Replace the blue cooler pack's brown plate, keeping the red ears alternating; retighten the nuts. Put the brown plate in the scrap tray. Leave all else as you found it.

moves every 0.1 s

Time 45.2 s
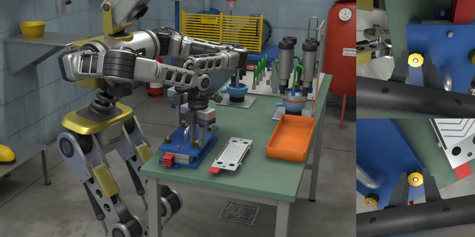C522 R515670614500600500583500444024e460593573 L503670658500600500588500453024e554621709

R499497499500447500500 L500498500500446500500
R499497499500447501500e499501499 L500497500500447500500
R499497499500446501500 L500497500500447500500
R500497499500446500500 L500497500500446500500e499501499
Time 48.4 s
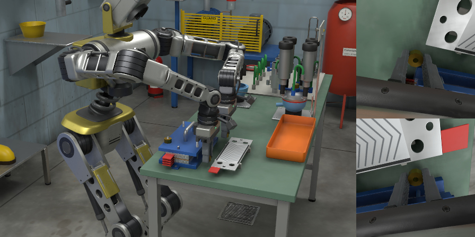C522 R523683610500600500465500406024e467595579 L542683660500600500465500406024e554622730

R500512500 L500512500
R500506500 L500506500
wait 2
R500500500 L500500500
hold
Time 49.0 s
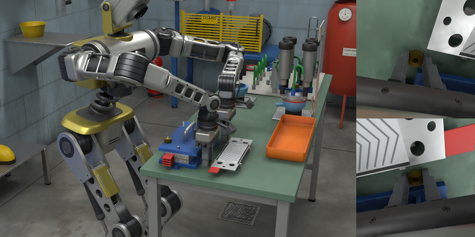C522 R523686610500600500465500406024e468597579 L542686660500600500465500406024e554623730

hold
hold
R500500500500500500512 L500500500500500500512
hold
hold
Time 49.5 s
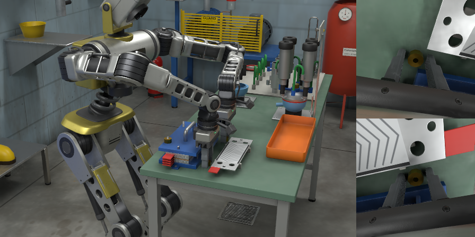C522 R523686610500600500465500406035e468597579 L542686660500600500465500406036e554623730

hold
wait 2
R500494500 L500494500
R500486500 L500486500
R500475500 L500475500
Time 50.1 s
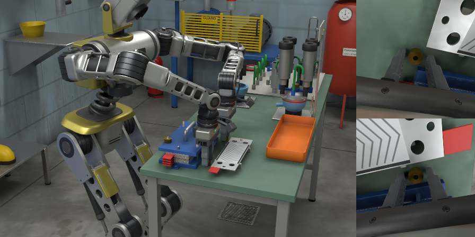C522 R523683610500600500465500406036e467595579 L542683660500600500465500406036e554622731

R500466500 L500466500
R500462500 L500462501
R499462501500502500503 L499462499500503500503
R494463503500512500500 L494463495500519500500
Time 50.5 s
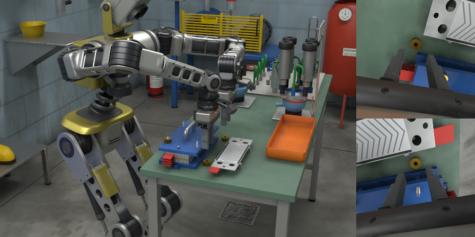C522 R523669610500600500465500406036e463587578 L542669660500600500465500406038e555616731

R487466505500522500500 L486466489500536500500
R474479510500524501500 L474480480500541500500
R463493515500524501503e481479497 L466497475501541500500e500496463
R459500517500524500500e481480497 L474514481501539500500
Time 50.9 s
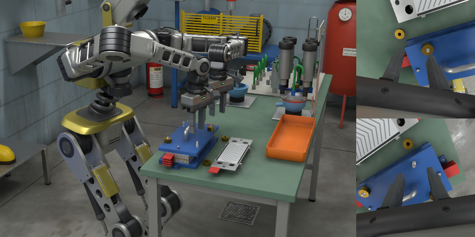C522 R512658614500600500434500424039e456577577 L531658652500600500418500443039e556612719

R458501517500524500500e481482497 L487525490500535500500
R458501518500524500500e483483500 L496527497499521501500
R461504517500524501500e487485502 L499523499499507501500
R474514511501524501500e498493503 L500516500500501500500
